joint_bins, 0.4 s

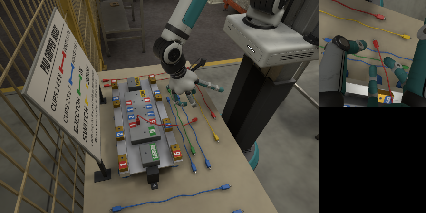R joints -25 39 105 11 60 -35, 426 213 137, -43 -2 -90, 55 79 -28, 47, tips 0 -31 147, 112 -37 130, 18 25 146, -18 26 146, -113 -37 129. Torso joints 806. Base. Camera 678 719 668, -16 -67 -73, -97 23 1

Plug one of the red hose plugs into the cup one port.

120 159 116 123 133 164 75 128 128 128 128 128 128 128 128 128 128 128 128 128 128 128 128 128 128 128
